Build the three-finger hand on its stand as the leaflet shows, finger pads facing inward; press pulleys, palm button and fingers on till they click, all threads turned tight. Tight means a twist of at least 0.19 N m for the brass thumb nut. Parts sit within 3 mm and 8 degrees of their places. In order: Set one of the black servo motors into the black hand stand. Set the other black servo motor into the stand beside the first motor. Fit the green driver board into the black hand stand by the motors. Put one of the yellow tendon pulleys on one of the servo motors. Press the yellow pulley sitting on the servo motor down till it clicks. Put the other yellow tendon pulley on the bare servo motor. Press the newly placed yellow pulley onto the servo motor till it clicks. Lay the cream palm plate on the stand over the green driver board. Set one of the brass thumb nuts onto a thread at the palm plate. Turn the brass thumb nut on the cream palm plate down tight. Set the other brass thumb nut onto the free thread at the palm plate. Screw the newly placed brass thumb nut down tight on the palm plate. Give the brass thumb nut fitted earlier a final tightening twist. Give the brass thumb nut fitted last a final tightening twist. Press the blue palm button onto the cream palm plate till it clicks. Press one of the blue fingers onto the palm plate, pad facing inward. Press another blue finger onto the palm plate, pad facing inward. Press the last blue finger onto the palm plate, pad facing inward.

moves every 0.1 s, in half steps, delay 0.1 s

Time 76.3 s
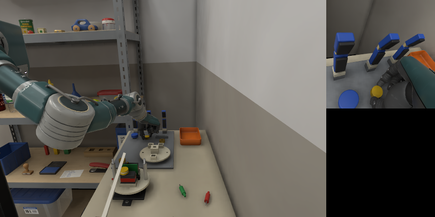C518 R473598456486598515574500567011t515528625i515564626m507544574r490540566l479539560e442538352

Rt500509497i501491497m500500498r500500497l500500498
R498498502t501511497i502489497m500500497l501500497
R498492502m500500497r500500497
R496476499t500509498i501491498m500500497r500500497l501501497
R497446495500506500500t500506498i500494498m500500497r500500497
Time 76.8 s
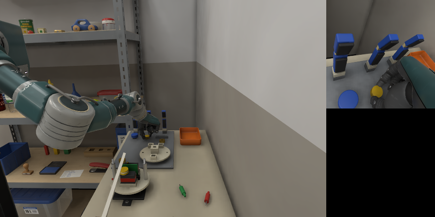C518 R473597456486598515574500567010t515529624i516563626m507544571r490540563l479539557e442538352

R494422483502514500500t500505499i500495499m500500497r500500497l500500498
R490410454500522500500m500500497r500501498l500501498
R488418424500528500500t500507498i501494498
R486436401500532500500t500508498i501492498e473462416
R484458387500534500500t500509498m500500498r499501498l500500499e460460408
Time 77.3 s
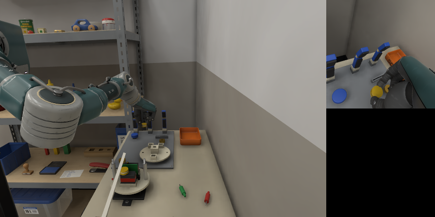C518 R472577444489598518585500552010t515529624i515563626m507544567r490541559l479541553e441532342

R484476381500538500500t501510498i502491497m500500498
R485488379500538500500i502489497m500500497r500501498l500500498
R483496378498538502500r500501498
R483500378498538502500t501511497i501490497l500501499
R485502379500536500500m500501499
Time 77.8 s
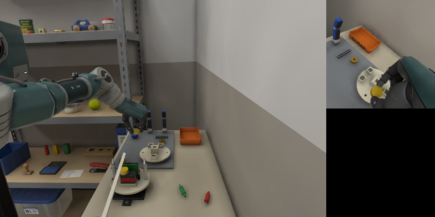C518 R469572411496598521598500520010t515529625i516563626m507544563r490542557l478541551e427522317

R484504381500530500500
R485510391498524500500t501507498i501493498
R488518412498518500500t501504499i501495499m500499501r500500501
R490530442500512502500m499499503r500500502l501499502
R494532469t500505499m499499504r500499502
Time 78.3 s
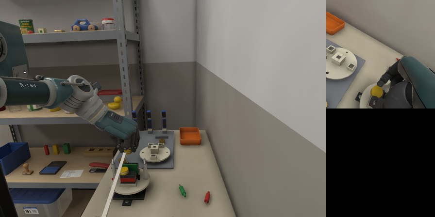C518 R467575384501598521600500498011t515529624i515563626m507545563r490543556l478542551e409506301

R498518488498502500500r500499502l501499502
hold
hold
hold
R496500501
R496500501498500498500
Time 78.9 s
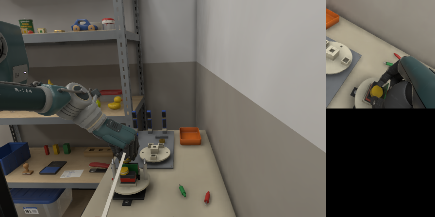C518 R466579380501598521600500495010t515528624i516564626m506544567r490542559l479541554e407505300

R498502502
R497504504498500500500
R498506502
R498504502
R498504502
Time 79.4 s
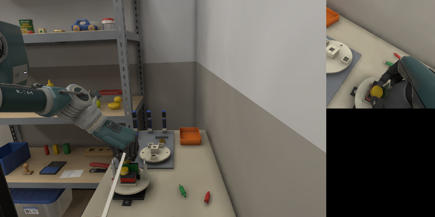C518 R466580380502598520600499495010t515528624i516564626m506544567r490542559l479541554e407506300

R496506501
R496508501
R498506502
R498504502
R498502502m500500501r500500501l500500501
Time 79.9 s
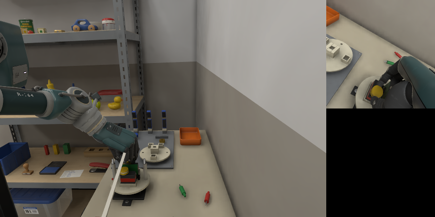C518 R466582380502598520600499495010t515528624i516563626m506544567r490542559l479541554e408506300

Rt501507499i501493498
Ri501492498m501500500r500500499l500500499
Ri501493498m500500499l500500499
R498502502t500503499i500497499r500500499
Rt500499500i500501500m499500500r500500501l500500501
Ri500502500m500500501
Rt500498500i500502500
R498498502t500498500i500502500
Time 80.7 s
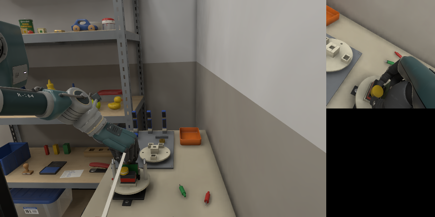C518 R466582380501598520600500495012t516527625i516565626m506544567r490541560l478541554e408506300

R498496502t500495500i500505500
R498494502t500497500m500500502r500500502l500500502
R498494502t500499500m500499504
R497486504494500499500m500500505r500500502
R495474503488500500500i499500500m500500504r500500502l500500502
